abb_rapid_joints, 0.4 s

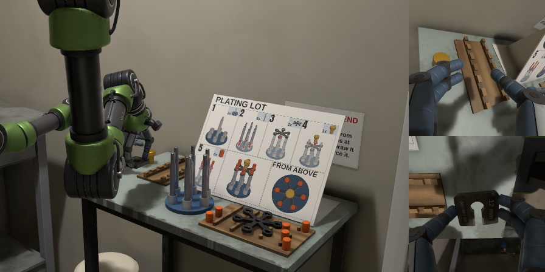R joints -36 2 117 -17 -84 -154, 444 7 941, -3 1 -100, -99 -11 3, 57, tips 0 -37 145, 12 38 146, -12 38 147. L joints 10 -2 99 80 -81 46, 580 114 950, 72 -48 -50, -33 -87 36, 41, tips 0 30 146, 12 -28 147, -12 -28 147. Torso joints 669. Camera -467 -916 1389, 77 58 -28, 61 -80 3
T_ROB_R: MoveAbsJ [-36.0,1.7,116.7,-17.3,-83.6,-153.6], vmax, fine, tool0;
T_ROB_R: g_MoveTo 57.4;
T_ROB_R: Set_thumb [0.0,-36.7,144.7];
T_ROB_R: Set_index [11.5,37.8,146.4];
T_ROB_R: Set_middle [-11.5,37.8,146.6];
T_ROB_L: MoveAbsJ [9.7,-2.4,99.0,80.1,-80.7,45.5], vmax, fine, tool0;
T_ROB_L: g_MoveTo 40.9;
T_ROB_L: Set_thumb [0.0,29.7,145.6];
T_ROB_L: Set_index [11.5,-28.3,146.9];
T_ROB_L: Set_middle [-11.5,-28.3,146.8];
Set_torso [668.8];

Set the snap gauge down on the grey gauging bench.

T_ROB_R: MoveAbsJ [-40.4,0.3,110.2,-20.2,-77.0,-147.7], vmax, fine, tool0;
T_ROB_R: g_MoveTo 42.3;
T_ROB_R: Set_thumb [0.0,-5.6,134.7];
T_ROB_R: Set_index [11.5,10.4,139.4];
T_ROB_R: Set_middle [-11.5,10.9,140.6];
T_ROB_L: MoveAbsJ [1.8,7.1,104.5,48.7,-72.3,105.1], vmax, fine, tool0;
T_ROB_L: g_MoveTo 43.9;
T_ROB_L: Set_thumb [0.0,31.1,145.6];
T_ROB_L: Set_index [11.5,-29.6,146.9];
T_ROB_L: Set_middle [-11.5,-29.2,146.8];
